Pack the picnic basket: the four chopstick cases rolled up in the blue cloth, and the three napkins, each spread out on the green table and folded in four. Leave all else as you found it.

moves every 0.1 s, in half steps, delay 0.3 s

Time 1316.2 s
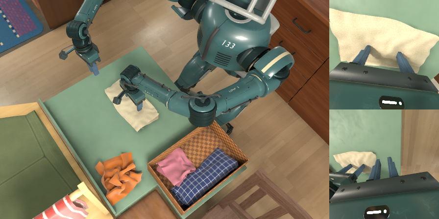C565 R440785425516597479435526571020e460731506 L480802399500600499440500580074e538729357

L500510500
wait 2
L500510500500500500497
hold
L500508500
hold
L500510500501500498495
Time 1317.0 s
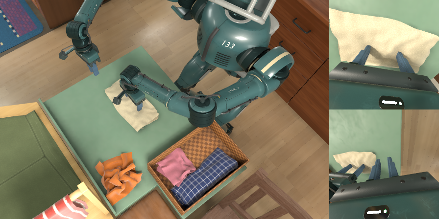C565 R440786425516597479435526571020e460731506 L480802399500600499440500580074e538729357

hold
hold
hold
L501510498502500501495
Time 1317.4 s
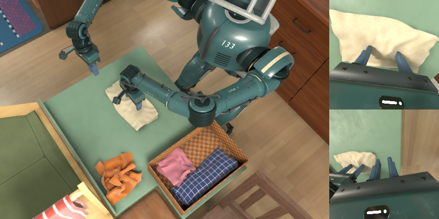C565 R440786425516597479435526571020e460731506 L479802399500600500440500580066e538729357

hold
hold
hold
L502510501501500498496
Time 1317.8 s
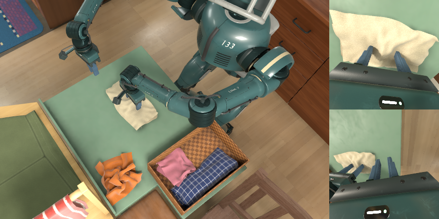C565 R440786425516597479435526571020e460731506 L479802399500600500440500580061e539729357

hold
hold
hold
L500510500500500500495
hold
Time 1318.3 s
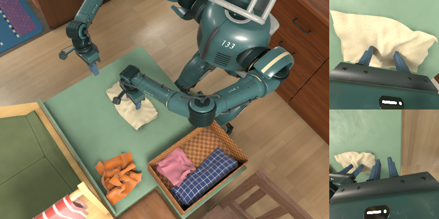C565 R440786425516597479435526571020e460731505 L479802399500600500439500580058e538729357

hold
hold
L501510498501500498496
hold
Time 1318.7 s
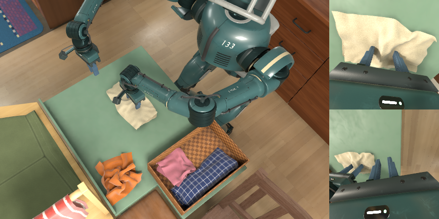C565 R440786425516597479435526571020e460731506 L479802399500600499439500580053e538729357

L501512498500500500497
hold
L500510500500500500497
hold
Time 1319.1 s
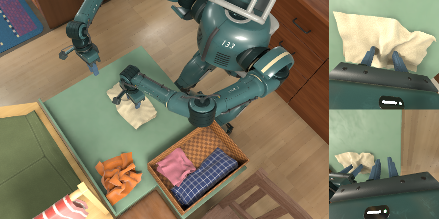C565 R440786425516597479435526571020e460731506 L479802399500600500439500580047e538729357

hold
hold
L501510498501500498496
hold
L501510498500500500497
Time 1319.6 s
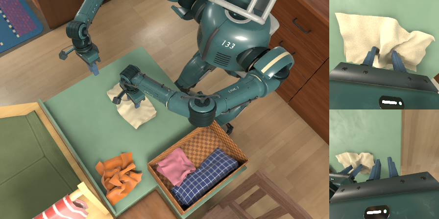C565 R440786425516597479435526571020e460731506 L479802399500600499439500580044e538729357

hold
L500510500501500498497
hold
hold
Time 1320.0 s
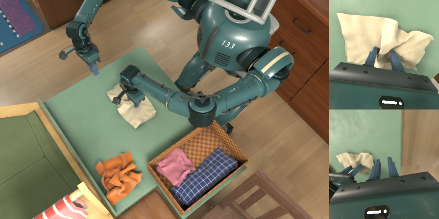C565 R440786425516597479435526571020e460731506 L479802399500600499439500580038e538729357

hold
L503510500500500500496
hold
L501510498
hold
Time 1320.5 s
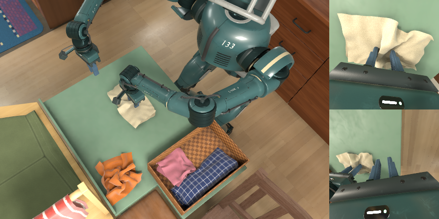C565 R440786425516597479435526571020e460731506 L479802399500600500439500580035e538729357

L500510500501500498495
hold
hold
hold
